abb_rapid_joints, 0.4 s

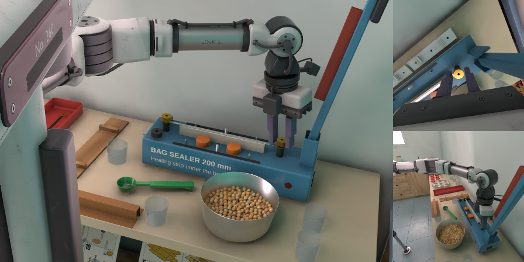R joints 11 89 88 70 -91 -84 -43, 673 -485 112, -2 -14 -99, -61 -78 12, 29. Torso joints 609. Base. Camera -300 -310 710, 85 0 -52, 4 -100 7
MoveAbsJ [11.2,89.0,87.9,69.7,-90.9,-83.9,-43.2], vmax, fine, tool0;
g_MoveTo 28.6;
Set_torso [608.6];
Set_base [0.0,0.0,0.0];

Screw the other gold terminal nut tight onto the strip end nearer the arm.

MoveAbsJ [11.2,88.1,87.0,69.9,-89.6,-84.4,-93.2], vmax, fine, tool0;
Set_torso [613.0];
Set_base [0.0,0.1,0.0];
